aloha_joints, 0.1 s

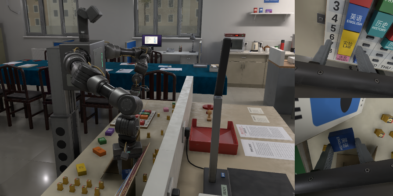R joints 90 68 -120 51 -70 26 -29, 413 -696 99, -4 15 -99, -97 -26 0, 48. L joints 85 39 -116 133 -72 -17 -6, 318 264 71, -11 2 -99, -13 -99 -1, 54. Torso joints 789. Base. Camera 572 -1646 678, -8 96 -28, 100 8 0
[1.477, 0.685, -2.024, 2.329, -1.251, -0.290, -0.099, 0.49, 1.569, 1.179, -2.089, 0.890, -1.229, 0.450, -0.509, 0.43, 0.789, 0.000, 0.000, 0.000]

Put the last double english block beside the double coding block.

[1.508, 0.768, -2.009, 2.280, -1.245, -0.269, -0.224, 0.51, 1.700, 1.043, -2.207, 0.700, -1.392, 0.565, -0.724, 0.36, 0.789, 0.000, 0.000, 0.000]
